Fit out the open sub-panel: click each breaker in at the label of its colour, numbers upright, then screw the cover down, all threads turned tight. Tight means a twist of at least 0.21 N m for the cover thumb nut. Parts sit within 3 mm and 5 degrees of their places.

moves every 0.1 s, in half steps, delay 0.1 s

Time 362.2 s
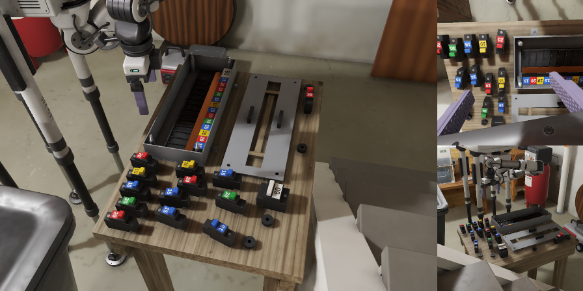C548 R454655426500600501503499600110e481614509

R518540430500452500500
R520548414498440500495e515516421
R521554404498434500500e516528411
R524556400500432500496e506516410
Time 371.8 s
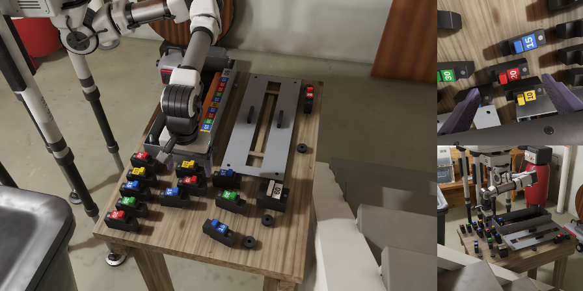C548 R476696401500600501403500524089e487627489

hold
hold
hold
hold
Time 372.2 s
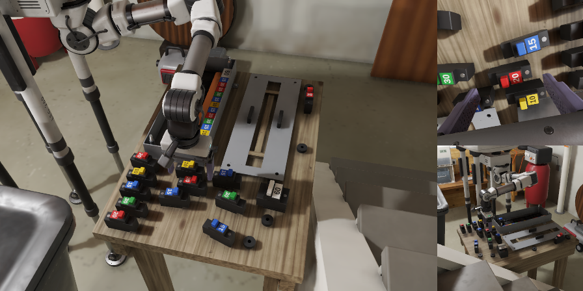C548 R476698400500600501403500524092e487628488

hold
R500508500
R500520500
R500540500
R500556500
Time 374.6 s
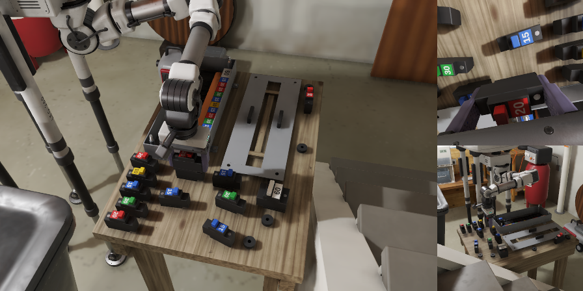C548 R474692408500600501403500524075e486624499

R475498610
R473502610
R474502608
R477506594
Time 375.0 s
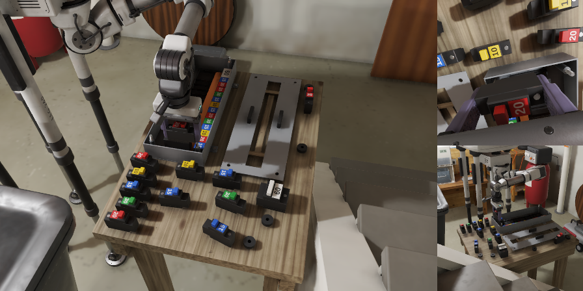C548 R470691429501600501403500524075e482622517

R481510574
R489518541
R496522514
R500514502
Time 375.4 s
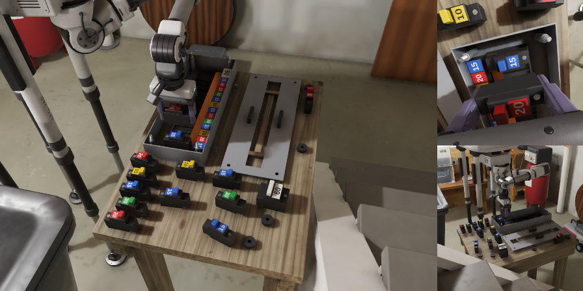C548 R466694445500600501403500524075e476624533

hold
hold
R500512500
R500526500
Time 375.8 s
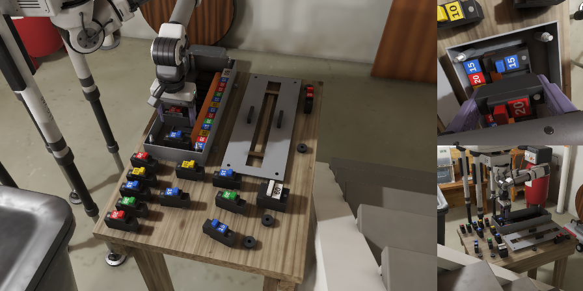C548 R466695445500600501403500524075e476624533

R500544500
R500554500
R500554500
R500546500
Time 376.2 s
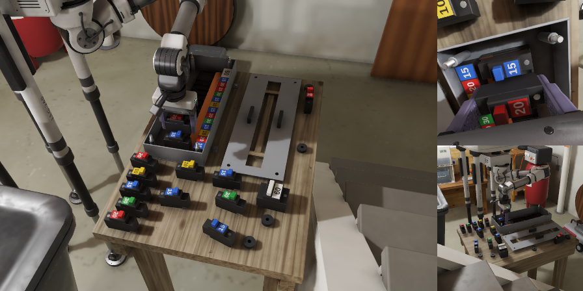C548 R466703445500600501403500524075e477628532

R500536500
R500528500
R500524500
R500522500
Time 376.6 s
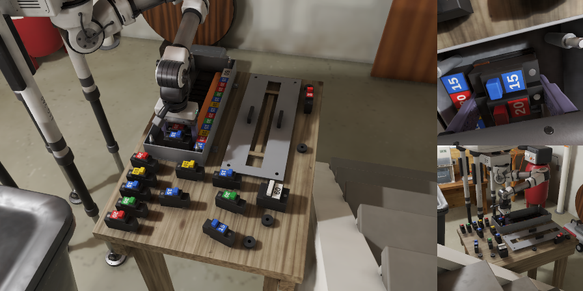C548 R466713445500600501403500524075e479633531

R500524500
R500530502
hold
hold
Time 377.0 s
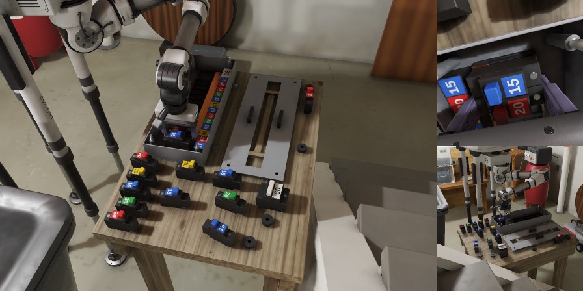C548 R466713444500600501403500524076e479633530

R500526502
R500520502
R500512502
R500504500
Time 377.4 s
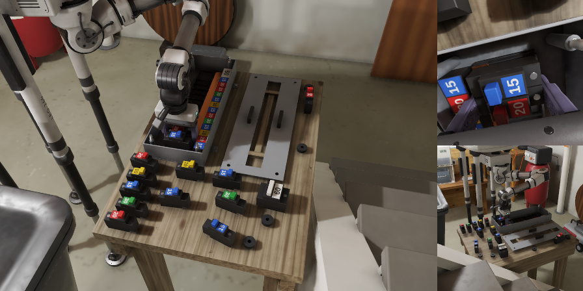C548 R466713444500600501403500524075e479633530

R500500500
R500498500
hold
hold
R500500500500500500510
R500500500500500500504
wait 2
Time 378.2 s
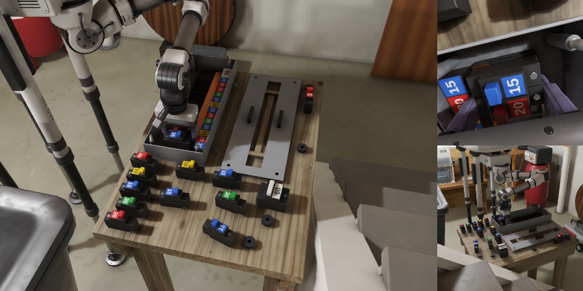C548 R466713444500600501403500524075e479633530

hold
hold
R500500500
R500496500
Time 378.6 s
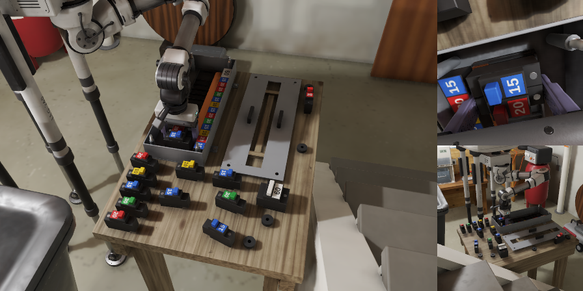C548 R466713444500600501403500524079e479633530

R500486500
R500474500
R500450500
R496432496500500500503e491474505
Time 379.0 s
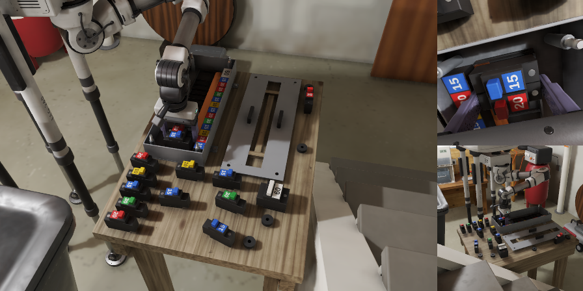C548 R466710444500600501403500524079e479631531

R481432472e505474474
R464444444500500500506e519468438
R447468419e531474403
R436490408500500500504e534484379
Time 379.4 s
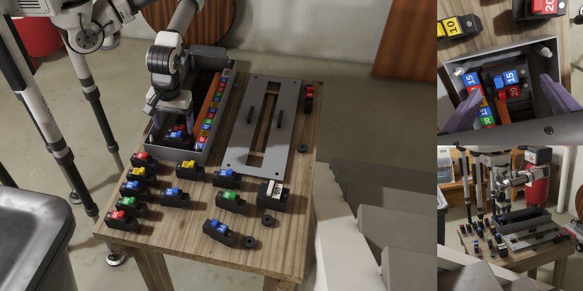C548 R462696438500600501403500524085e479624525

R435500402e531492373
R437500404
R443502415
R453504432
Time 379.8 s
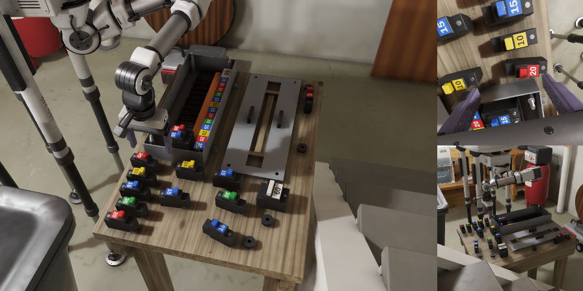C548 R448695418501600501403500524089e485622498

R472512461
R490520485500500500503
R498516498
hold
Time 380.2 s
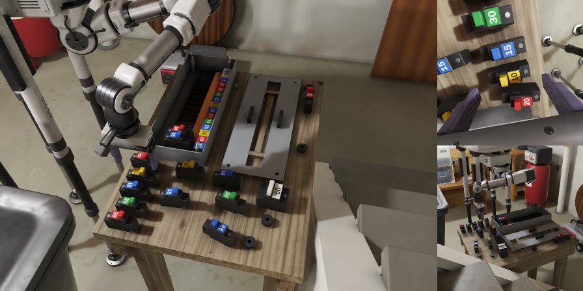C548 R441697408501600501403500524089e486622484

hold
hold
hold
hold
R502508500
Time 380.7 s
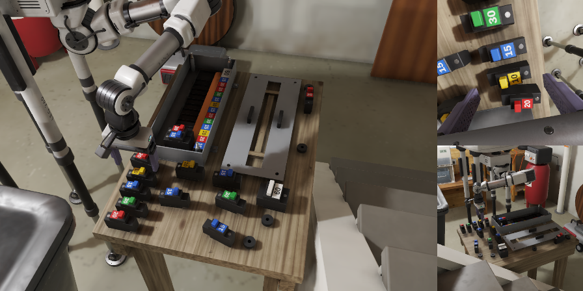C548 R441698408501600501403500524092e486623484

R502520500
R502540500
R502554500
R502562500
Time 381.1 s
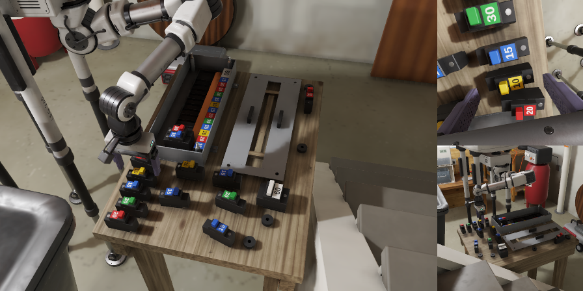C548 R442704408500600501403500524092e486625483

R500560500498500500473
R500544500
R500526500500500500500
R500512500
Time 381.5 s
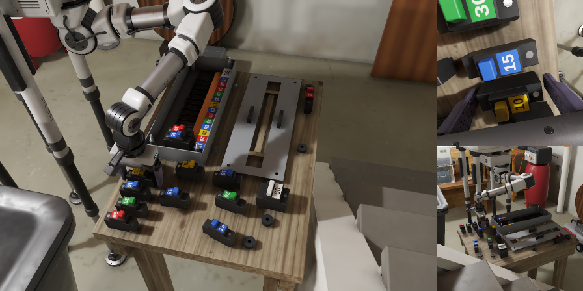C548 R442716408500600501403500524087e488631481

hold
hold
hold
hold
R500488500
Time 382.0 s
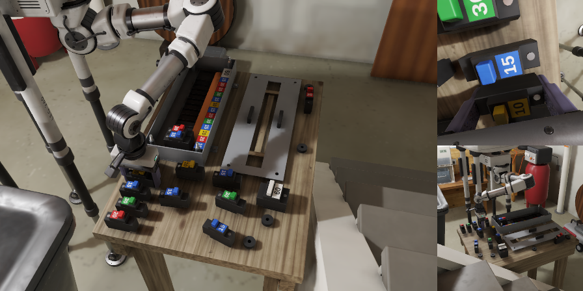C548 R442716408500600501403500524075e488632481

R500472500
R500448500
R500426502
R505406509
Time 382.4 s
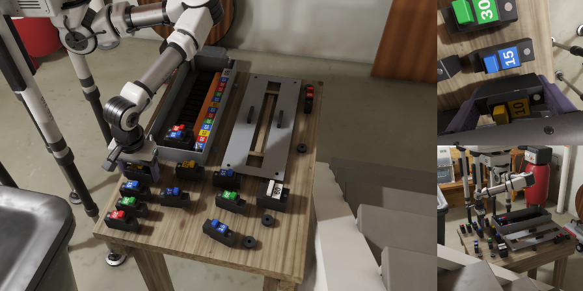C548 R442708408501600501403500524075e487628482

R512400519
R530432552
R551470582
R561492600e487512631
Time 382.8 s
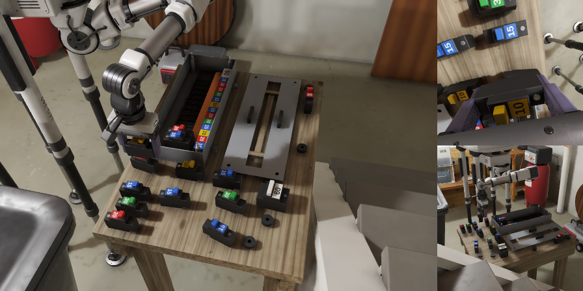C548 R447691416501600501403501524075e485619493

R561500602
R559502601
R559502599
R552504587500500500500
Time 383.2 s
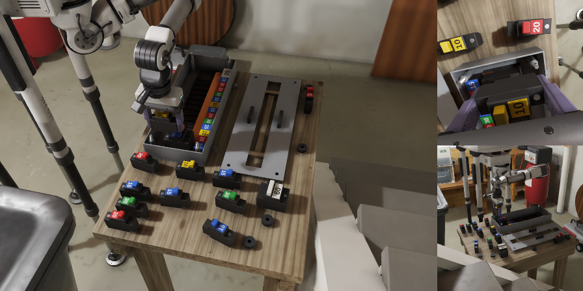C548 R460691438501600500403500524075e480622522

R542508569
R526516539
R509522513
R500516500
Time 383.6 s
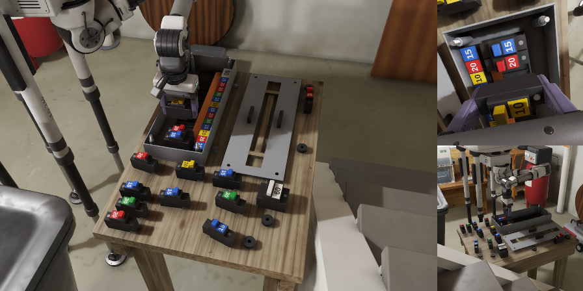C548 R467693451500600500403500524075e472626540

hold
hold
R500498500
R500500500
R500510502
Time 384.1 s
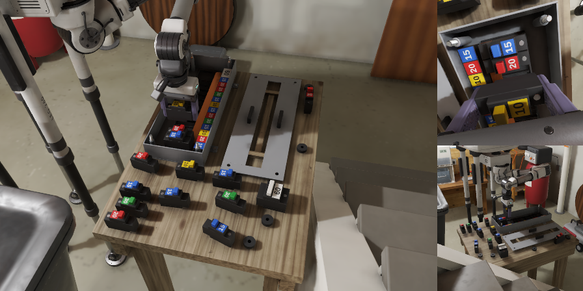C548 R467695451500600500403500524075e472626540

R500524502
R500542502502500500500
R500556502
R500554500
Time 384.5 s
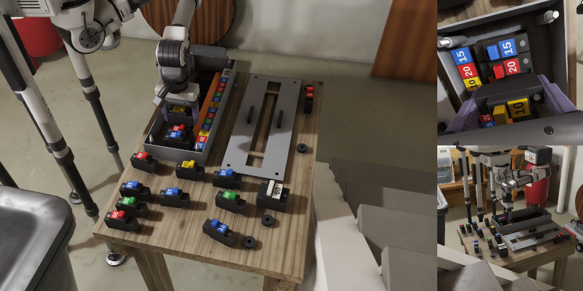C548 R467702451500600501403500524075e473629539

R500546498
R498536498
R500528500
R500524500
